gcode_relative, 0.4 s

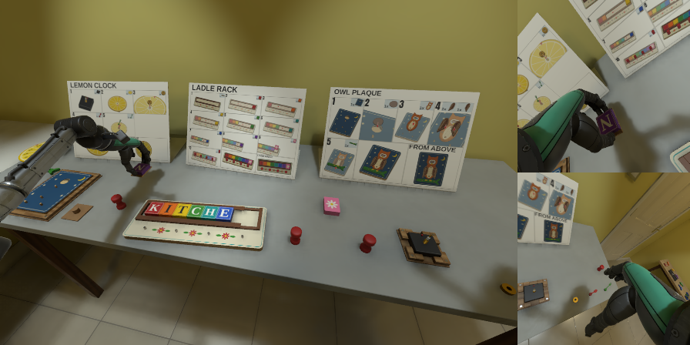R 421 -411 270, -1 0 -100, 69 -72 -1, 96, tips 15 -12 123, 21 106 124, 4 106 125, -13 107 122, -28 104 102. L 617 528 71, -1 0 -100, -100 1 1, 40, tips 15 -20 124, 24 -74 125, 7 -74 125, -10 -40 58, -21 -39 53. Base. Head 11 32. Camera 148 18 495, 76 17 -63, 20 -98 -3

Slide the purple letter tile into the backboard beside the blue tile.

T2 G91 G1 X-18.2 Y-72.1 Z14.6 A0.1 B-0.5 C-32.0 S24.9
T2 M100 (ring) -0.3 -1.4 -2.1
T2 M100 (little) -0.3 -1.1 -1.7
